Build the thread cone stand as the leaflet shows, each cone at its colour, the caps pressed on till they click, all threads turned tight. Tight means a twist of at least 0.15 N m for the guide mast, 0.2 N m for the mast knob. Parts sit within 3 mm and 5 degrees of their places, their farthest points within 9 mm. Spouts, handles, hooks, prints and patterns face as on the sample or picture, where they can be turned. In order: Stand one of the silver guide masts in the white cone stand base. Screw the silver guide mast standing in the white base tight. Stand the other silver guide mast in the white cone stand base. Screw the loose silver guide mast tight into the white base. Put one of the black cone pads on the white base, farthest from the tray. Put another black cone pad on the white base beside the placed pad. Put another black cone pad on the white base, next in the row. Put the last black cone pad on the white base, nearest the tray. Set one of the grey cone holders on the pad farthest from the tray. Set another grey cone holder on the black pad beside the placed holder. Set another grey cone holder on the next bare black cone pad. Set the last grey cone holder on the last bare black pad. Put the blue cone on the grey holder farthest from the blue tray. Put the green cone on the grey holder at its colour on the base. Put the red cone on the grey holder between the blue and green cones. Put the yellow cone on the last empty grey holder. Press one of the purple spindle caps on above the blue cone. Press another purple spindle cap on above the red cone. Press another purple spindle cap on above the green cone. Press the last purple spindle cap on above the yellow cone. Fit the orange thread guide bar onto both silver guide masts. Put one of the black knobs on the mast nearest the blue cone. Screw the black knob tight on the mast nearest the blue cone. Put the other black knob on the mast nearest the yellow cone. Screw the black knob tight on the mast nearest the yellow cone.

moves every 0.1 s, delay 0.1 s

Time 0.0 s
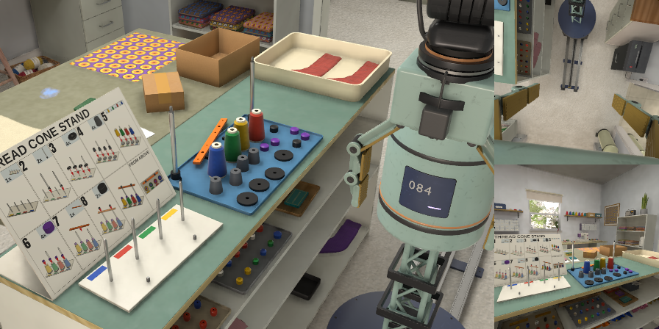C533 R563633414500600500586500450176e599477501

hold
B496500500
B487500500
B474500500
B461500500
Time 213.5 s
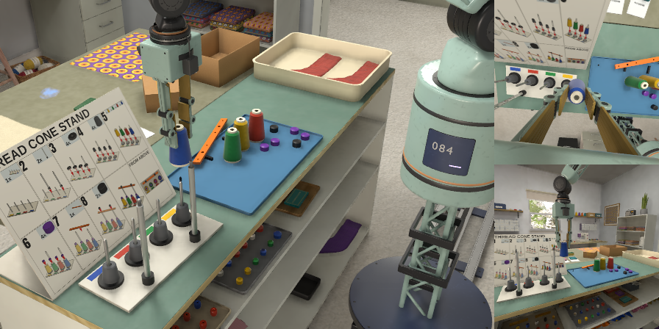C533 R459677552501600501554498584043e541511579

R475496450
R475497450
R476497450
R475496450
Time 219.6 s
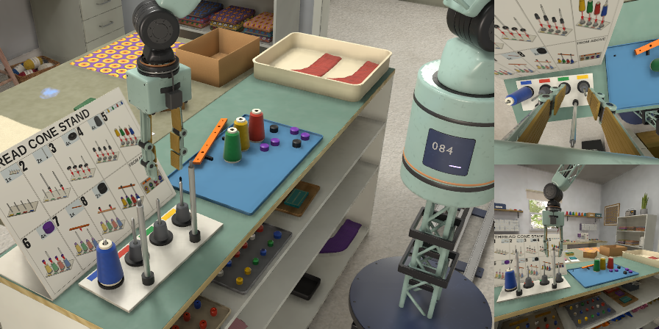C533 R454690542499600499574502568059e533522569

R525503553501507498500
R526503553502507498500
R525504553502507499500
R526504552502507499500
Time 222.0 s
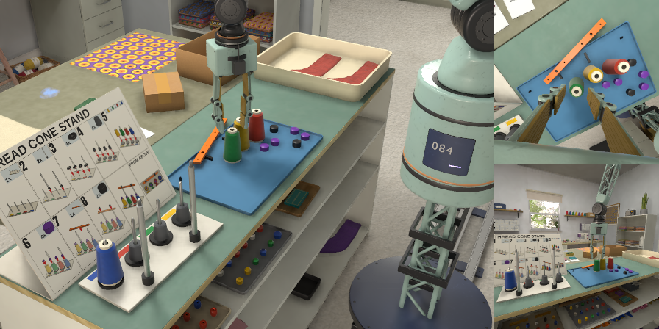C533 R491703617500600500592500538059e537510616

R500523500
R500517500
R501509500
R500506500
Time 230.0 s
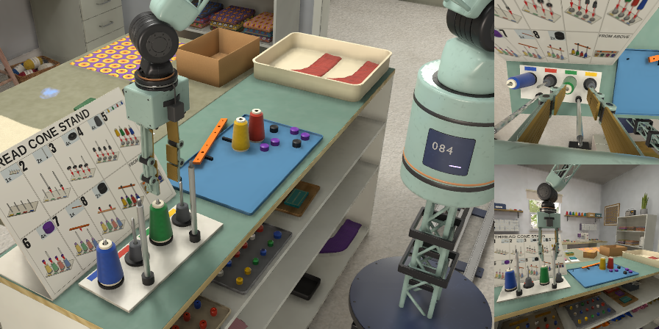C533 R454691532499600500559501581058e533524564

R524498550501510498500
R524502551501510498500
R524503550501510498500
R524503551501510499500
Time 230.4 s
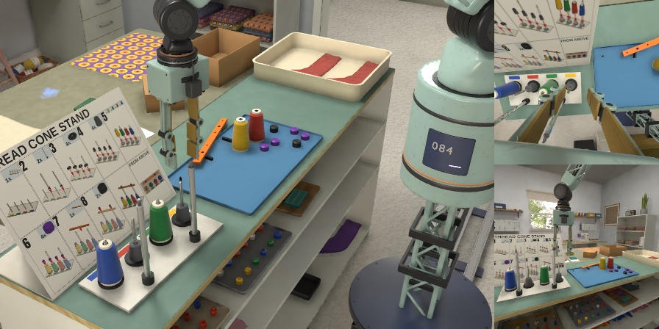C533 R463688552499600499570502572058e538514576

R524503550502510499500
R524503550502510498500
R523503550501510498500
R524503551501510499500
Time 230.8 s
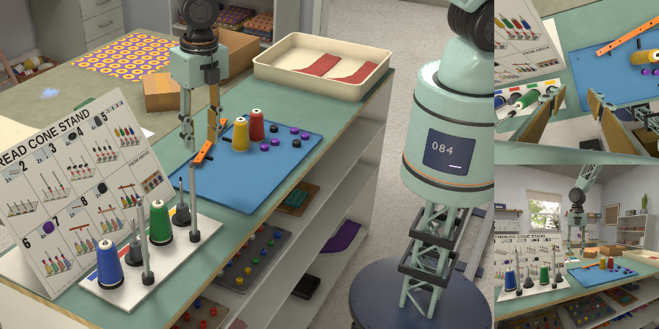C533 R472690570499600499578502562058e541508588

R524503550502510499500
R524503549502510499500
R523504550502510498500
R524504551501511499500
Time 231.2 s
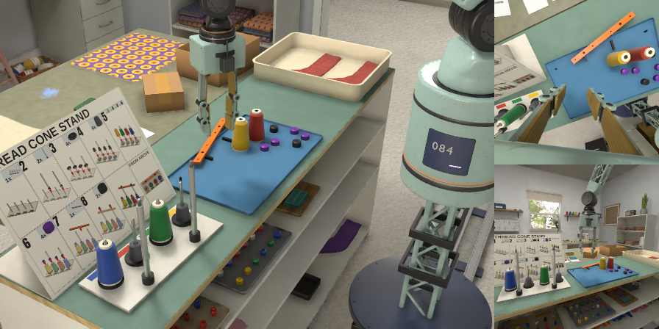C533 R482691591499600499587502550058e543504601

R524503550501511499500
R524503550502510499500
R523505550502510499500
R523506550502510499500
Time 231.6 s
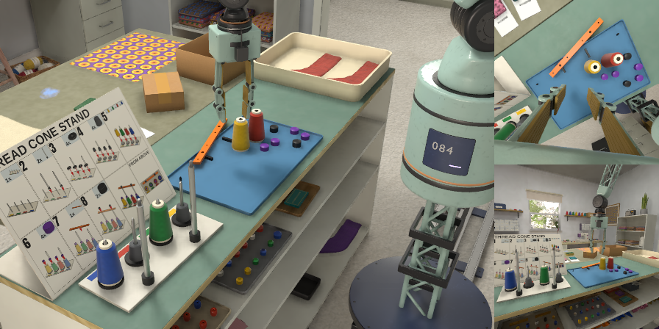C533 R493692615499600499594502535058e546501615

R524507550501510499500
R524508548501509499500
R520510543502508499500
R517511536502507498500
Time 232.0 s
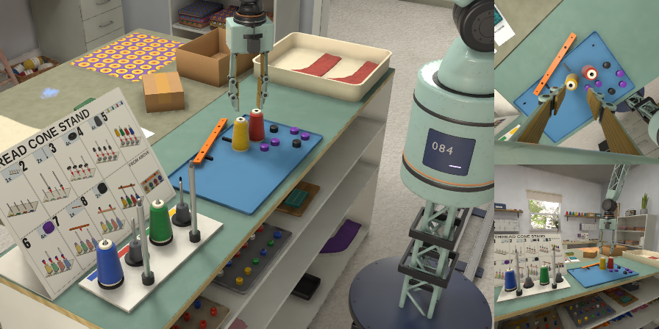C533 R503695635499600498598502521058e548501630

R511510524502505499500
R507509514502503499500
R503506505
R500504502
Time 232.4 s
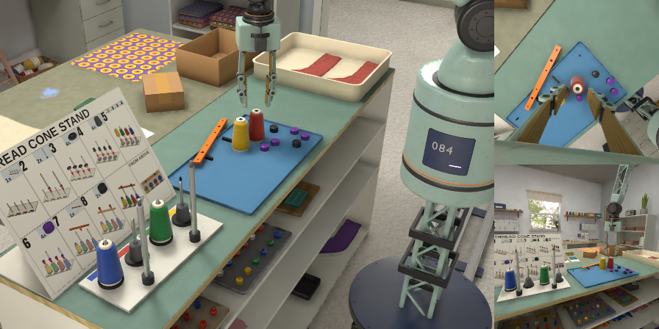C533 R509699646499600499599501513058e547503638

hold
hold
hold
R500508500
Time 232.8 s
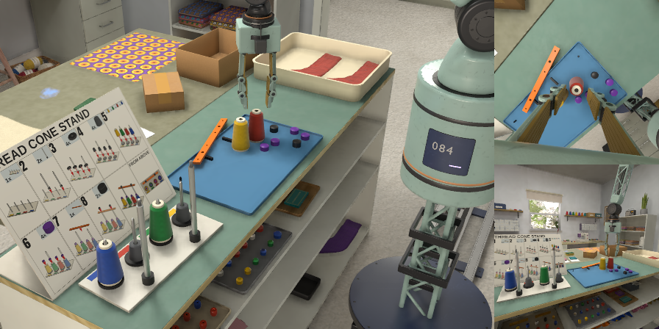C533 R509700647500600500599500513058e546504638

R500516500
R499524500
R500527500
R500523500
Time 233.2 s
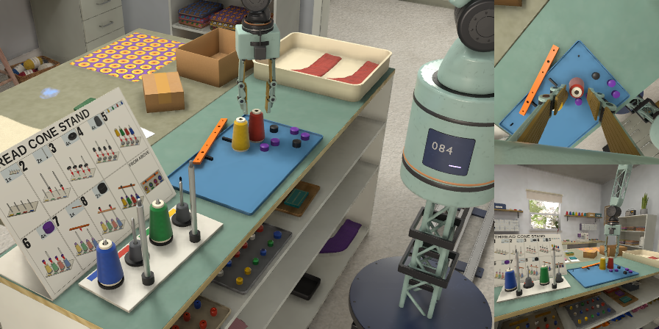C533 R509706647500600500599500513058e541508639

R500517500
R501509500
R501506500
hold
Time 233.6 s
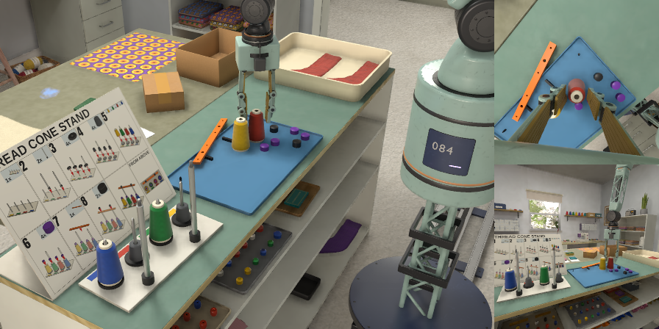C533 R509714647500600500599500513058e536514640

hold
hold
R499500500500500500483
hold
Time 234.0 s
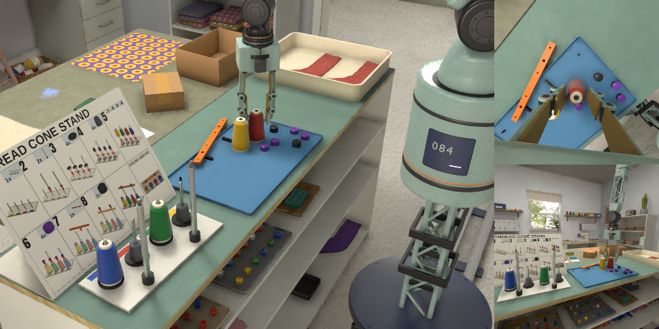C533 R509714647500600500599500513058e535515640

hold
hold
R500500500
hold
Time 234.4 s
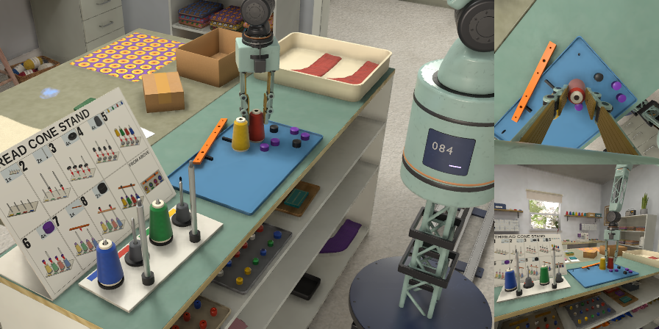C533 R509714647500600500599500513044e535515640

R500500500500500500495
hold
hold
R500489500
R500477500
